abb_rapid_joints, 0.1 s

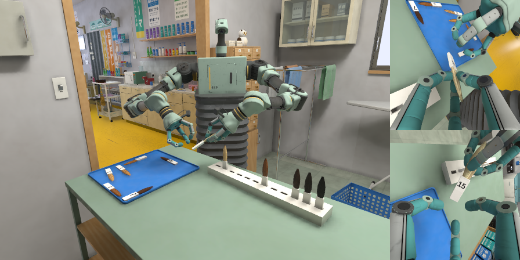R joints 43 50 -42 113 95 -75 64, 529 -173 133, 39 58 -72, 90 -9 42, 43, tips 0 -31 133, 25 15 132, -25 15 132. L joints 70 20 -73 82 124 -71 125, 523 -78 149, -12 -74 -66, -53 -52 68, 6, tips 0 11 146, 10 -6 146, -9 -6 146. Torso joints 435. Base. Camera 1498 -82 487, -95 -6 -29, -5 100 -3
T_ROB_R: MoveAbsJ [43.0,50.3,-42.1,112.6,94.6,-74.8,63.9], vmax, fine, tool0;
T_ROB_R: g_MoveTo 42.9;
T_ROB_R: Set_thumb [0.0,-31.0,132.8];
T_ROB_R: Set_index [24.6,14.6,132.3];
T_ROB_R: Set_middle [-24.5,14.9,132.2];
T_ROB_L: MoveAbsJ [69.9,20.5,-73.1,82.2,124.1,-71.3,125.1], vmax, fine, tool0;
T_ROB_L: g_MoveTo 6.5;
T_ROB_L: Set_thumb [0.0,11.2,146.3];
T_ROB_L: Set_index [9.6,-6.3,145.5];
T_ROB_L: Set_middle [-9.4,-5.9,145.5];
Set_torso [434.9];
Set_base [0.0,0.0,0.0];

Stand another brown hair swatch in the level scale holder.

T_ROB_R: MoveAbsJ [46.7,56.3,-44.3,107.9,103.2,-81.8,70.3], vmax, fine, tool0;
T_ROB_R: g_MoveTo 43.7;
T_ROB_R: Set_thumb [0.0,-29.9,132.8];
T_ROB_R: Set_index [25.6,14.7,132.5];
T_ROB_R: Set_middle [-26.0,15.5,132.7];
T_ROB_L: MoveAbsJ [76.1,18.5,-76.7,84.7,117.6,-78.7,119.3], vmax, fine, tool0;
T_ROB_L: g_MoveTo 0.0;
T_ROB_L: Set_thumb [0.0,3.4,142.4];
T_ROB_L: Set_index [3.6,0.3,140.9];
T_ROB_L: Set_middle [-2.6,-0.5,141.6];
Set_base [-0.1,0.0,0.0];
